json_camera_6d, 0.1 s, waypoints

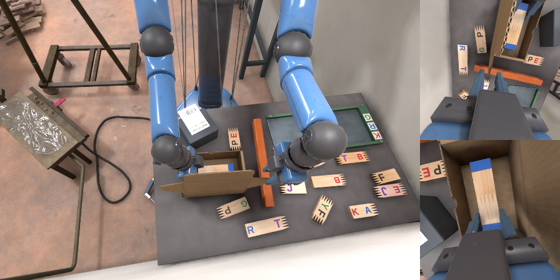R -35 108 769, 34 37 86, 8 90 -42, 41. L 166 98 619, -22 43 87, -10 -90 42, 26. Base. Camera 1662, 3 -43 -90
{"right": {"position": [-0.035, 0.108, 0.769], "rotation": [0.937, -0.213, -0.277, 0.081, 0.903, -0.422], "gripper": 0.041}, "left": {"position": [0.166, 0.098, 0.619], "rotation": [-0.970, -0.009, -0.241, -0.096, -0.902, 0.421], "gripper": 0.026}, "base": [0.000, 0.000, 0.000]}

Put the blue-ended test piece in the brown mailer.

{"right": {"position": [-0.035, 0.112, 0.777], "rotation": [0.937, -0.213, -0.276, 0.080, 0.902, -0.425], "gripper": 0.031}, "left": {"position": [0.166, 0.097, 0.620], "rotation": [-0.970, -0.009, -0.241, -0.096, -0.902, 0.422], "gripper": 0.026}, "base": [0.000, 0.000, -0.001]}
